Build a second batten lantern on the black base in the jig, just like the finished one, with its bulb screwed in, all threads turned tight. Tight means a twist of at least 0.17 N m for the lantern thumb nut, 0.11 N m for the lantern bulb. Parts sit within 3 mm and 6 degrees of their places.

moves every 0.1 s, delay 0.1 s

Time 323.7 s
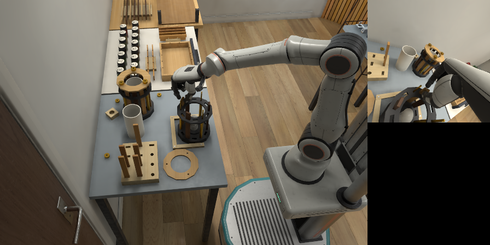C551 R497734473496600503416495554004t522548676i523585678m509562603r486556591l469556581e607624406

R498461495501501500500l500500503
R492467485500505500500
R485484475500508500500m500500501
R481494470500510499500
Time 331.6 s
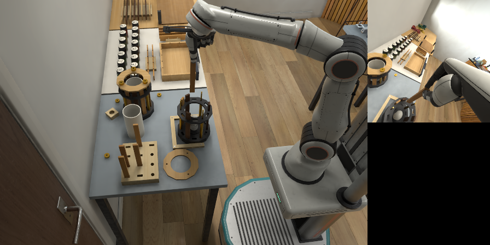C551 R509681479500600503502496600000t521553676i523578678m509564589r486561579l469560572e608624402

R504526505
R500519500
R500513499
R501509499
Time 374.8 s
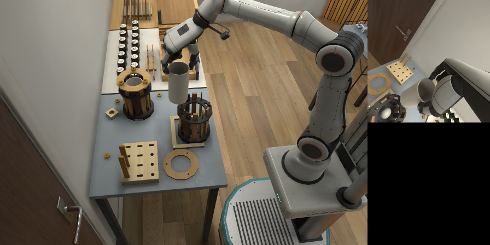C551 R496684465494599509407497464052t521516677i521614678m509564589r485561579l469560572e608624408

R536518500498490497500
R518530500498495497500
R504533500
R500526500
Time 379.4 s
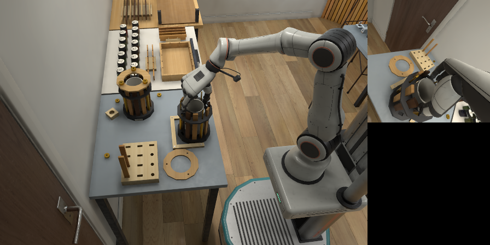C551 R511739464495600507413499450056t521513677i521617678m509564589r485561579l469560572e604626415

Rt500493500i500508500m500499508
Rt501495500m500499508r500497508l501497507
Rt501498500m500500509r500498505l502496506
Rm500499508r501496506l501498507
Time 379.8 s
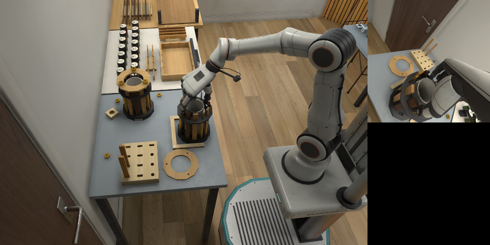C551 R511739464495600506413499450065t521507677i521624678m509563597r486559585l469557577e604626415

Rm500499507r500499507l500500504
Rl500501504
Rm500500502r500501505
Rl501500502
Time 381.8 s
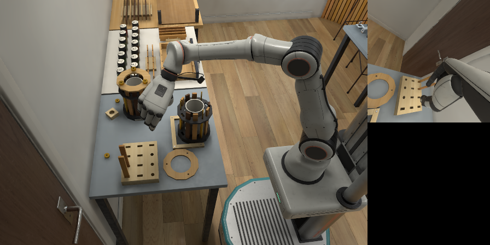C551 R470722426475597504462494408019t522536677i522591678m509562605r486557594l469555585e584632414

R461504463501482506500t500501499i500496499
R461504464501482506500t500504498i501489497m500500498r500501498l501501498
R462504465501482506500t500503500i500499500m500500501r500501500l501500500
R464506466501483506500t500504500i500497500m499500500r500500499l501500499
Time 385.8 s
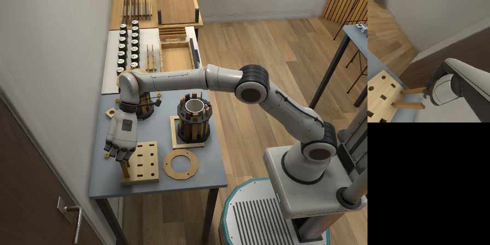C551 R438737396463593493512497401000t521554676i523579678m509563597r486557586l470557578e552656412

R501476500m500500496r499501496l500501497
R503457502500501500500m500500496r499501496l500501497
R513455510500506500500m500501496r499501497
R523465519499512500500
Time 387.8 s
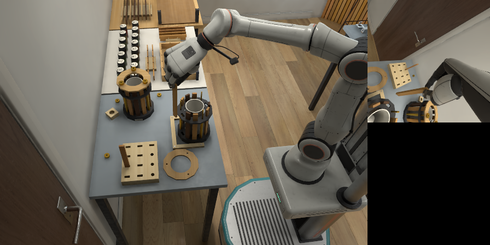C551 R491689450473592527419493442000t521554676i523579678m509564589r486560580l469559573e619623398

R511505511501507499500
R504511504
R500513500
R499509500
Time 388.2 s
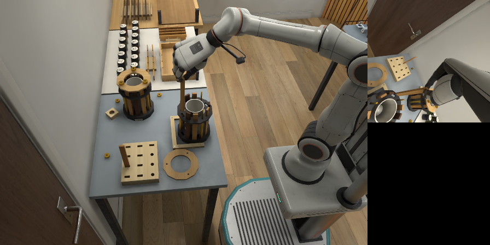C551 R497690456476592530412493452000t521554676i523579678m509564589r486560580l469559573e623623396

R500504500
hold
Rt503513496
hold
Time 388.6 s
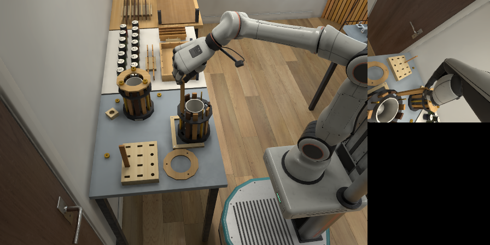C551 R497693456477592530413494452000t521554676i523579678m509564589r486560580l469559573e622623396

hold
hold
hold
R500500499
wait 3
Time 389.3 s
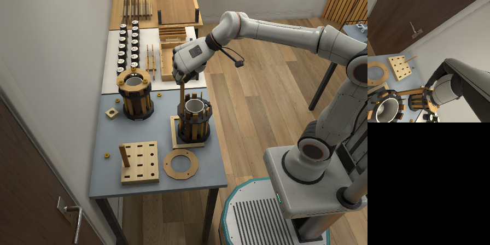C551 R497693456477592531413494452000t522554676i523579678m509564589r486560580l469559573e622623396

R502504500
R503508500
R502509500
R501508500500499500500
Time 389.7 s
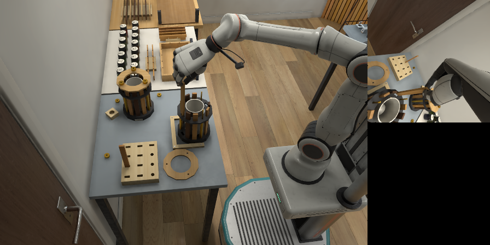C551 R498695456477592530413494452000t522554676i523579678m509564589r486560580l469559573e622623396

R501509500
R501509500
R500506500
hold
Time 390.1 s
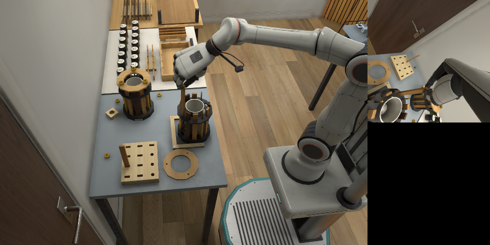C551 R498699456477592530413494451000t522554676i523579678m509564589r486560580l469559573e622623396

hold
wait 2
R500517500
R500534500500501500500
R500544500
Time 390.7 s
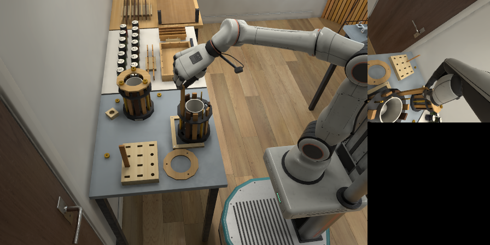C551 R497700456477592530413494451000t522554676i523579678m509564589r486560580l469559573e621623397

R500542499
R501539499
R501536500
R501528500
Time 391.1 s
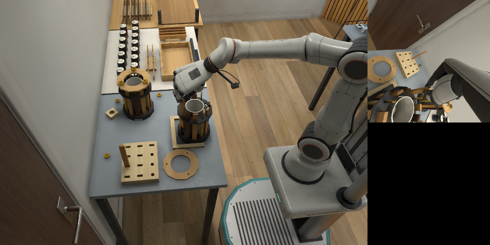C551 R497720456478593530412494452000t522554676i523579678m509564589r486560580l469559573e617623400

R501519500
R501508500
R501503499
hold
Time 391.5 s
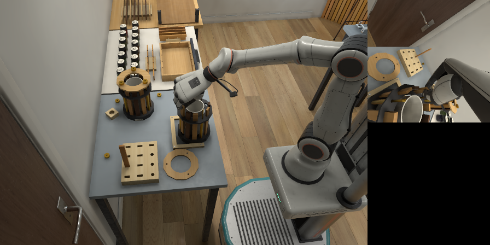C551 R498729456477593530412494452000t522554676i523579678m509564589r486560580l469559573e614623402

hold
hold
R500502500
R500505500501500499500
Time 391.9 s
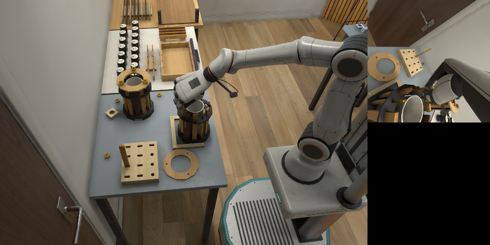C551 R498730456477592530412494452000t522554676i523579678m509564589r486560580l469559573e614623402

R500506499
R501504499
R501503500
R501503500
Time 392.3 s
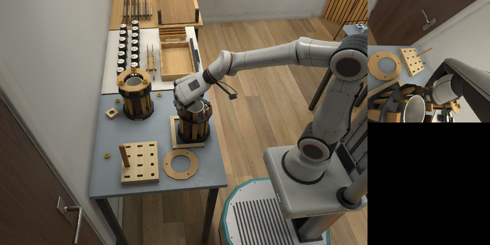C551 R498732456478592531412496452000t522554676i523579678m509564589r486560580l469559573e613623402

R500504500
R501506500
hold
hold
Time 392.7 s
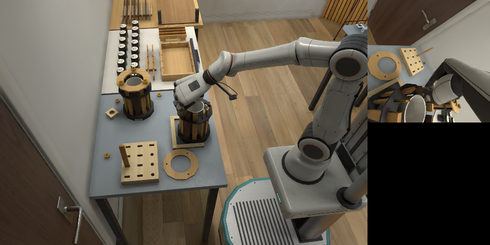C551 R498733456478592531412495452000t521555676i523579678m509564589r486560580l469559573e613623403

hold
hold
hold
R500496500
R500491500
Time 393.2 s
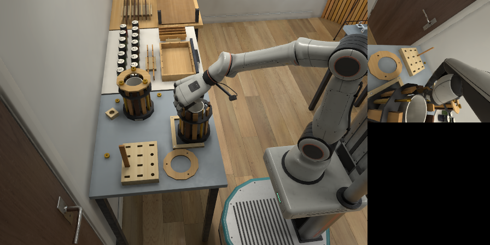C551 R498733456478592531412496452000t522554676i523579678m509564589r486560580l469559573e612623403

R500489500
R501491499
Rt501512496
hold
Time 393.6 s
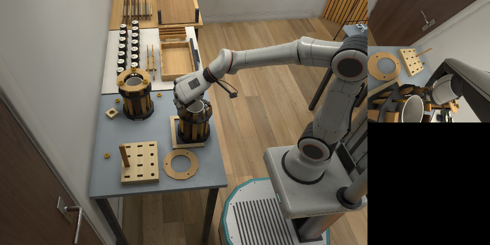C551 R498730456478592531412495452000t522554676i523579678m509564589r486560580l469559573e614623402

hold
R500499500
hold
hold
hold
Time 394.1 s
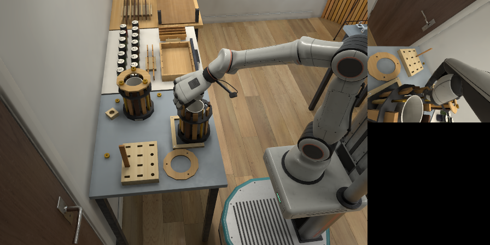C551 R498730456478592531412496452000t522554676i523579678m509564589r486560580l469559573e614623402

R501504501499500501500
R501508501
R501508501
R501504500
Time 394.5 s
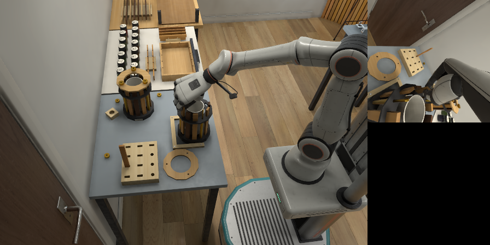C551 R498732456478593530412494452000t522554676i523579678m509564589r486560580l469559573e613623403

R501503500
R501503499
R500504499
R500505499
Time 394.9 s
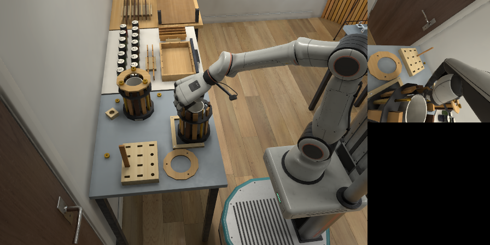C551 R498734456477593530412494452000t522555676i523579678m509564589r486560580l469559573e612623403

R501505500
hold
hold
hold
R501499500
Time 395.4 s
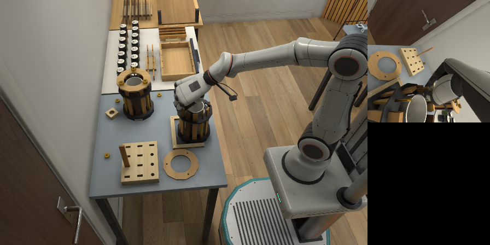C551 R498734456477592531412494452000t521555676i523579678m509564589r486560580l469559573e612623403

R501495500
R500492500
R500491500
hold
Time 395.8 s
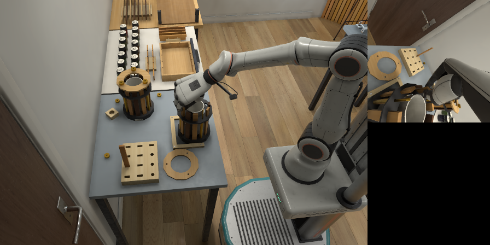C551 R498732456477593530413494452000t521555676i523580678m509564589r486560580l469559573e613623403

hold
hold
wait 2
R500502499
R500505500
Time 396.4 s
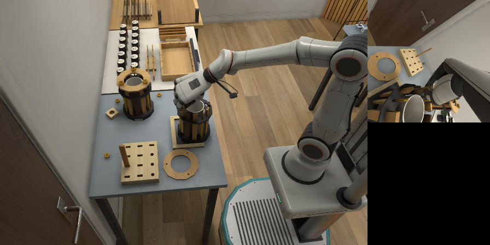C551 R498731456477593530412494452000t521555676i523580678m509564589r486560580l469559573e613623402

R501506500
R501504500
R501502499
R500503499
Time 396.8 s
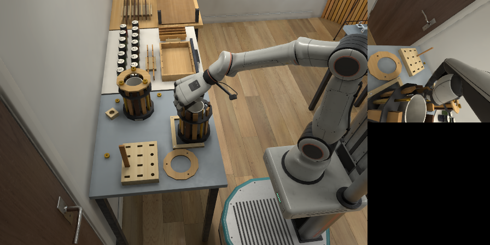C551 R498733456477593530412494452000t521555676i523580678m509564589r486560580l469559573e612623403

R500504500
R501506500
R501506500499500500500
hold
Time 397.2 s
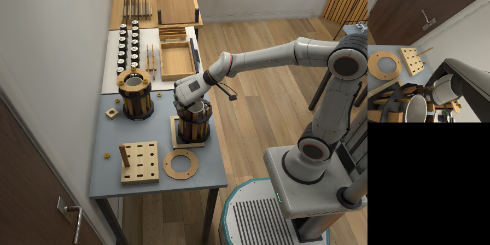C551 R498734456477592531413494452000t521555676i523580678m509564589r486560580l469559573e612623403

hold
hold
R501498499501500500500
R501494499
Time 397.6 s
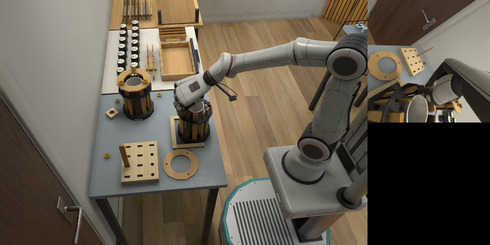C551 R498735456477593530412494452000t521555676i523580678m509564589r486560580l469559573e612623404

R501493499
R501495500
R500499500
R500502500
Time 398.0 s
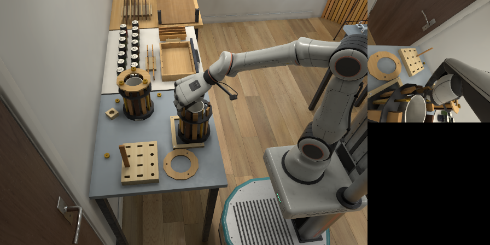C551 R498733456477592531412494452000t521555676i523580678m509564589r486560580l469559573e613623403

R500503499
R501503499
R501504500
R501505500
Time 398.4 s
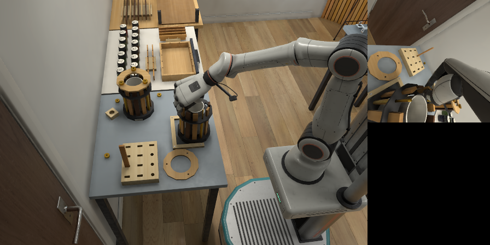C551 R498734456477592531413494452000t521555676i523580678m509564589r486560580l469559573e612623403

hold
hold
hold
R500497501499500500500
R500493502498500500500
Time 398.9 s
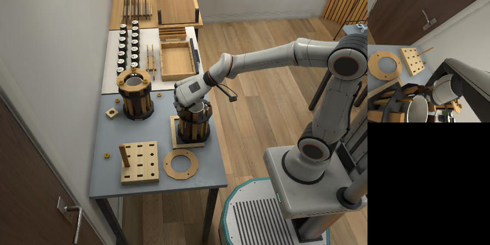C551 R498735456477592531412494452000t521555676i523580678m509564589r486560580l469559573e612623403

R500493502
R501496500
hold
R500501500
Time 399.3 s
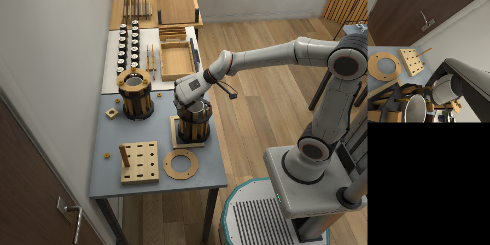C551 R498733456477593529412493452000t521555676i523580678m509564589r486560580l469559573e612623403

R500503500
R500504500
R501504499
R501505499
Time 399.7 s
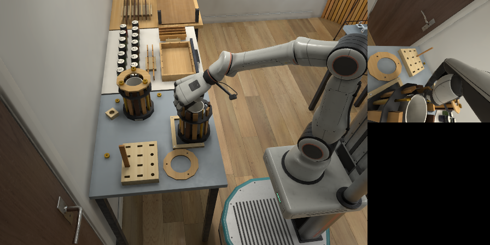C551 R498734456477593529412493452000t521555676i523580678m509564589r486560580l469559573e612623404

Rt503511497
hold
hold
hold
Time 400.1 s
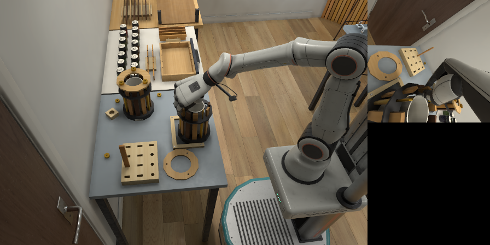C551 R498735456477593529412493452000t521555676i523580678m509564589r486560580l469559573e611623404

R501500500
R500501500t502508498i501491497
Rt501503499i501497499
Rt500499500i500501500
R501499500t500499500i500501500
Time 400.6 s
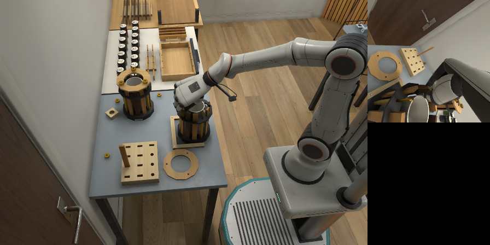C551 R498736456477593529412493452000t521554676i523580678m509564589r486560580l469559573e611624404

Rt500498500i499502500
Rt500497500i499502500
Rt500496500i499503500
hold
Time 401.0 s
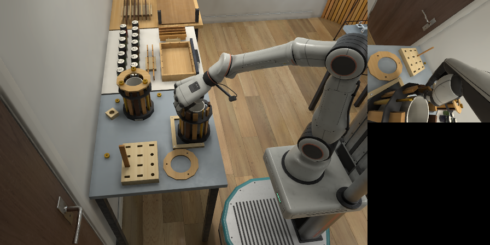C551 R498736456477593529412493452000t521553676i522582678m509564589r486560580l469559573e611624404

Rt501496500
Rt501496501i500500499
Rt501496501i500499500
Rt501495501
Rr501500500l499500500
hold
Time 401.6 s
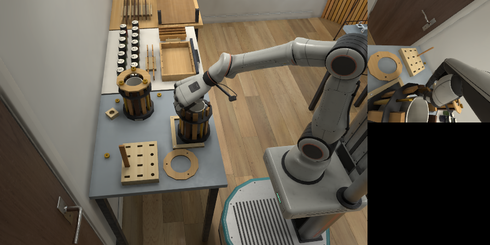C551 R498736456477593529412493452002t521551676i522584678m509564589r486560580l469559573e611624404

hold
R495484495500496500500r499500500l501500500
R487470490500492500500i501500499r499500500l501500500
R478473483500487500500i501500500m499500502r499499501l501499501
R471486478500483500500t499501500i500501500m499499506r500499502l501498503
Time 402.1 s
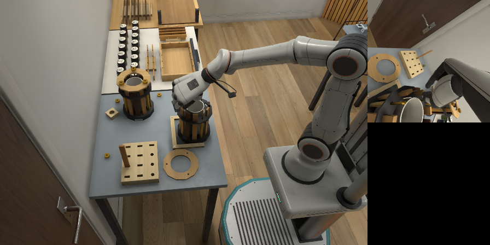C551 R495729454475593528415493447006t522547676i523583678m509564589r486560580l468559573e612623404

R467491476500482500500m500499505r500498509l501499503
R467491476500482500500m500498510r500498508l501498508
R467492476500481500500m500501506r500499505
R468493476500481501500m499502506r500500503
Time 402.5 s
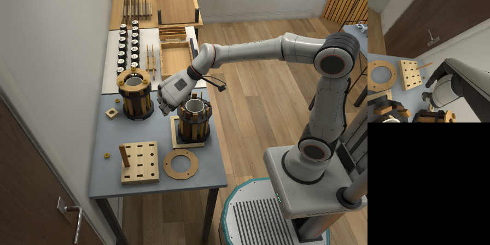C551 R481724444470593522432495427005t521548676i523585678m509563595r486558587l469557577e603625408

R467494476500481501500m499500503r500500503l500500502
R467496476500481501500m500500503l500500503
R467499476499482501500r500500503
R468501476499482501500m500500502r500500503l501500502
